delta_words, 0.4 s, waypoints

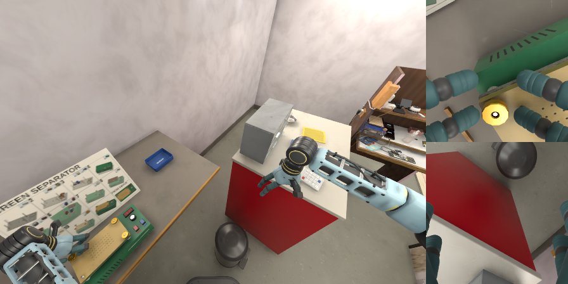R 257 521 283, 0 100 0, -100 0 0, 112, tips 19 -66 131, 19 66 131, -19 66 131, -19 -66 131. L -528 680 110, -3 100 9, 89 -1 45, 29, tips 19 23 109, 19 -22 109, -19 -23 109, -19 23 109. Base. Head 0 43. Camera 776, 0 68 73, 100 0 0

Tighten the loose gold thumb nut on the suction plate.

R right 0t500500500i500500500m500500500r500500500 L left 11 near 13 tipnear 1 ccw 51 tipleft 1 close 1t500500500i500500499m500500500r500500499
